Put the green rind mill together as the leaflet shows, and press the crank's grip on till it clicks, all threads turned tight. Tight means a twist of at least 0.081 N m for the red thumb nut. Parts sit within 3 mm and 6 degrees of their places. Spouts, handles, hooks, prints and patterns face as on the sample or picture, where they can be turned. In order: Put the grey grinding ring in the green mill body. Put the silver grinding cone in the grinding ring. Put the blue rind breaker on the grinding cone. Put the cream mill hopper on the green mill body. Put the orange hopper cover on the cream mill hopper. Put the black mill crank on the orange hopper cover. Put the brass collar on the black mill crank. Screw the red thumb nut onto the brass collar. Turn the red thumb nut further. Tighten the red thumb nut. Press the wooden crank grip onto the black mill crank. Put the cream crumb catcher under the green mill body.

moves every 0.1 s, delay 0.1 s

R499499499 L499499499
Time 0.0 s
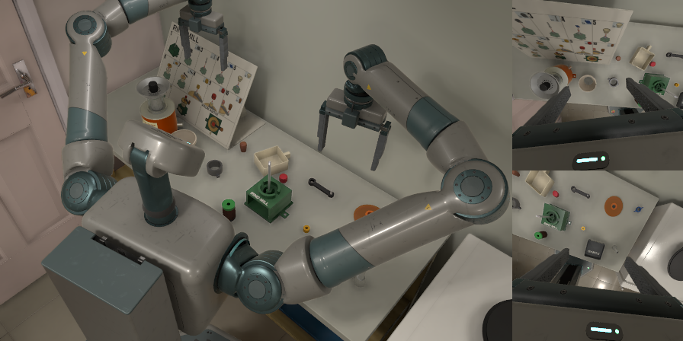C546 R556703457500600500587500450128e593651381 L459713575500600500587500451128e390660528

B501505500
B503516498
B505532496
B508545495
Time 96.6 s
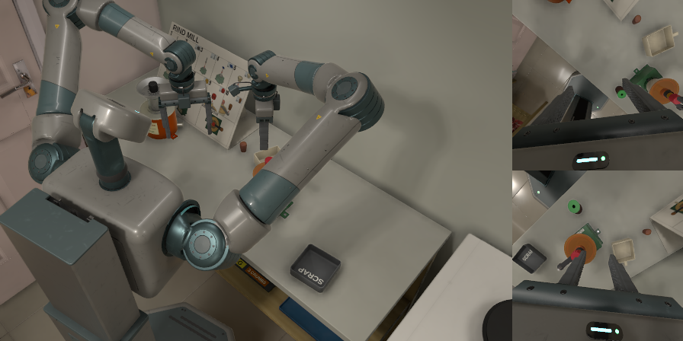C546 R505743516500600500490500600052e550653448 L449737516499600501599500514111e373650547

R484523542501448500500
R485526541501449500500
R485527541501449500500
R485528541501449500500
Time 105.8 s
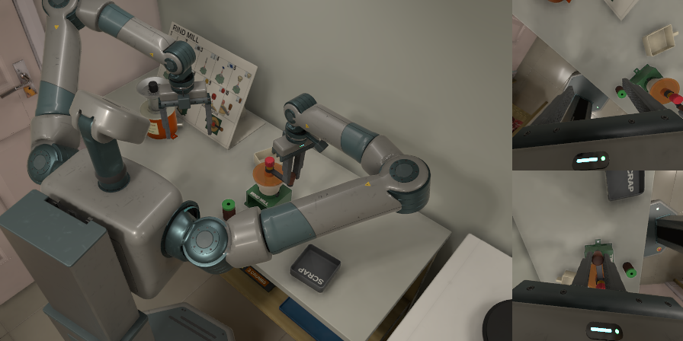C546 R525756487496600503417498445025e577683416 L449737516499600500599501514111e373651547

hold
R499503501
R499502501
R499501500
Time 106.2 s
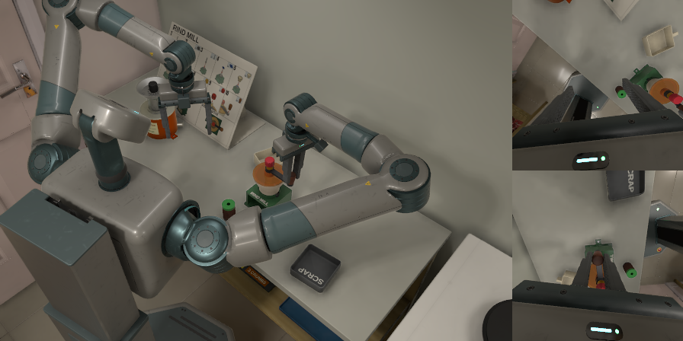C546 R525755487496600504417499445025e577683416 L449737516500600501599500514111e373650547

R499500500
R499499499
R499499499
R498498499
R498496499
R497495499500500500500
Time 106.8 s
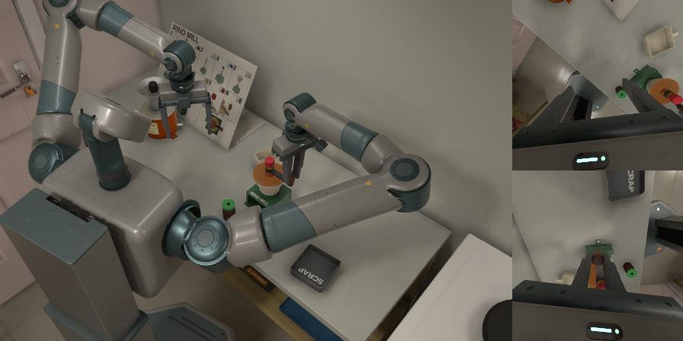C546 R525755487496600504417499445025e577682416 L449737516499600500599500514111e373650547

R497494499
R498494500
hold
hold
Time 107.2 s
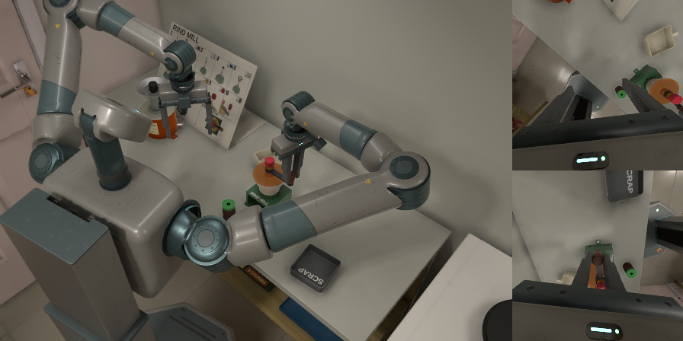C546 R525754487497600503417499445025e577681417 L449737516499600500599500514111e373650547

hold
R497499498
R496500497
hold
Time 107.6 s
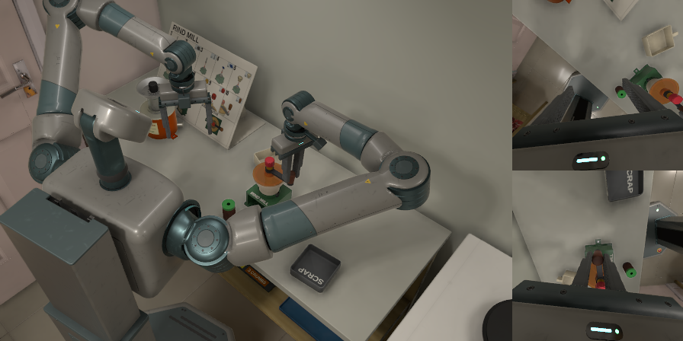C546 R525754487497600503417499445025e577681416 L449737516499600500599500514111e373650547

R498500498500500501512
hold
hold
hold
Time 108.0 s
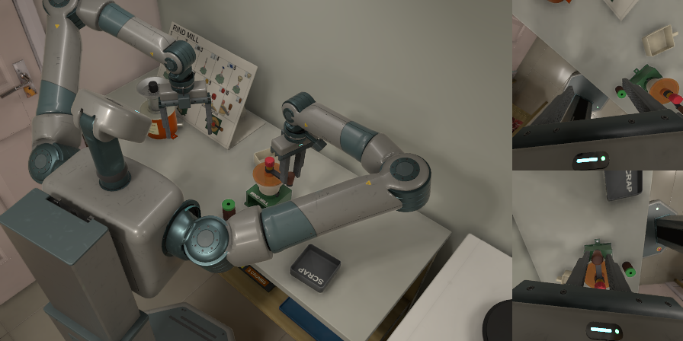C546 R524754486496600504416499445037e577682416 L449737516499600501599500514111e373650547

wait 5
R499499498
hold
hold
hold
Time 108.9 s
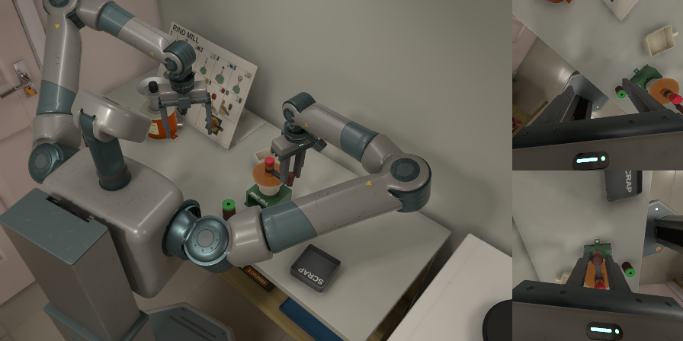C546 R525754486496600504416498445037e577682415 L449737516499600500599500514111e373650547

R499492500
R499484500
R499473499e496486498
R499468499e495483498
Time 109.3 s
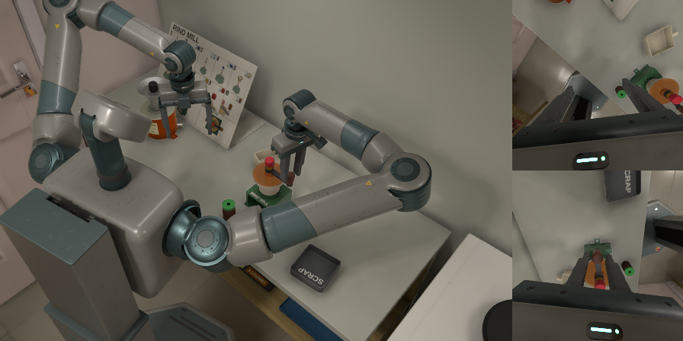C546 R525751486496600504417498445037e577681415 L449737516499600500599500514111e373650547

R499469499
R499476499
R499486500
hold
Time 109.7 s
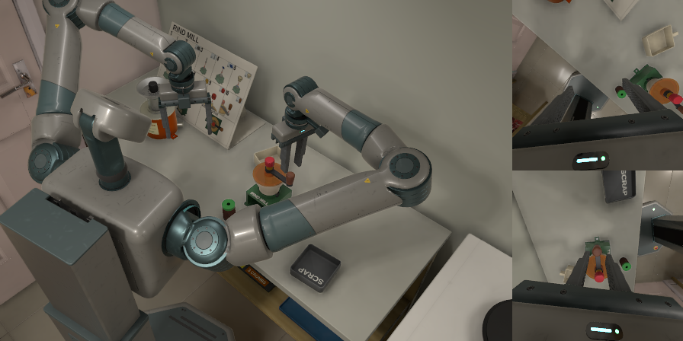C546 R525741486496600504417498445037e576675414 L449737516499600501599500514111e373650547

hold
R499499499
hold
B500500499
B500502494
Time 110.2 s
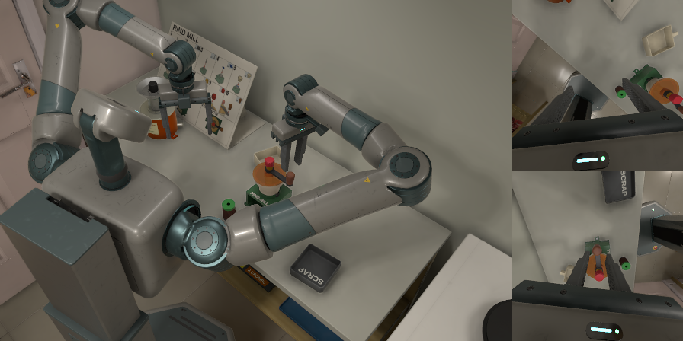C546 R525741486496600504416498445037e575675414 L449737516499600500599500514111e373650547

B499506485
B498510473
B497514463
B497517453
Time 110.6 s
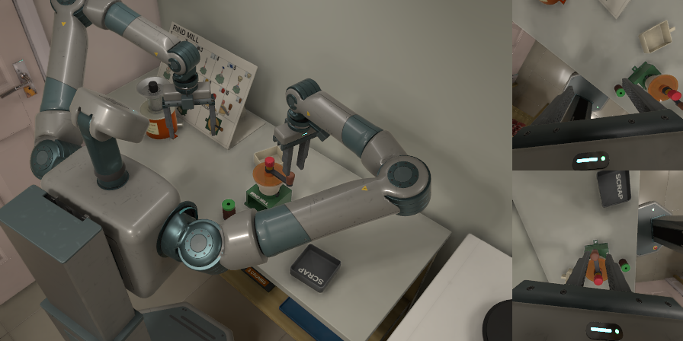C546 R526741479496600504413498451037e571675403 L453737515499600501600501507111e379650551

B497521444
B497524437
B497526431
B496527426
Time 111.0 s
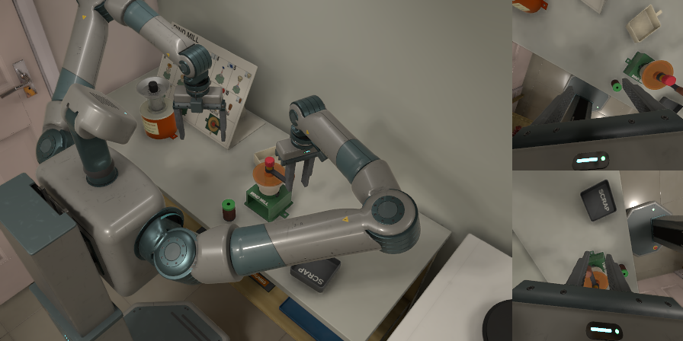C546 R527741464497600505406498466037e562675385 L461737511500600501600501491111e392650558

B496528423
B496529422
B497529422
B497528423
